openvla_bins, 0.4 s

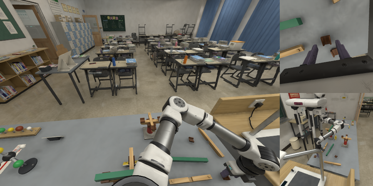R 466 425 484, 0 81 59, 100 1 -2, 52. Base. Camera 682, 0 -81 -59

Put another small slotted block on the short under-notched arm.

128 145 142 128 128 128 121 128 128 128
